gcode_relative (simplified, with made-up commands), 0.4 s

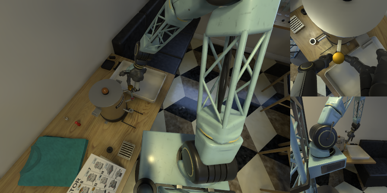R 482 343 229, -16 31 -94, 85 52 2, 30, tips 0 -28 175, 30 115 165, 0 25 177, -30 115 165. Base. Camera 7 209 926, 50 4 -86, 8 -100 0

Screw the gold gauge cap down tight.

G91 G1 X-1.1 Y0.6 Z-0.2 A0.0 B-0.1 C-15.7 S15.3
M100 (index) 0.0 -9.3 5.9
M100 (ring) 0.0 -8.1 4.7
